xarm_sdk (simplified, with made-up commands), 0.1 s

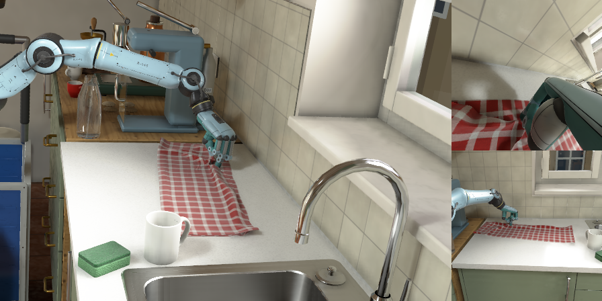R 536 835 17, 10 -7 -99, 72 69 2, 0, tips 25 52 96, 21 54 147, 7 52 88, -12 48 79, -26 46 71. Camera 2249 284 711, -89 30 -34, 28 95 11
arm.set_servo_cartesian([535.7, 835.2, 17.1, 178.6, 6.9, 133.4])
arm.set_gripper_position(0)
arm.move_thumb(25.2, 51.9, 95.7)
arm.move_index(21.0, 54.2, 147.2)
arm.move_middle(7.0, 52.0, 88.3)
arm.move_ring(-11.6, 47.6, 79.0)
arm.move_little(-26.3, 45.7, 71.2)

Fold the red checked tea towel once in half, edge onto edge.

arm.set_servo_cartesian([536.4, 843.6, 18.3, 177.0, 5.0, 137.3])
arm.move_thumb(24.5, 52.8, 95.9)
arm.move_index(20.0, 56.2, 148.2)
arm.move_middle(7.0, 52.0, 88.2)
arm.move_ring(-11.7, 47.6, 78.9)
arm.move_little(-26.3, 45.7, 71.1)
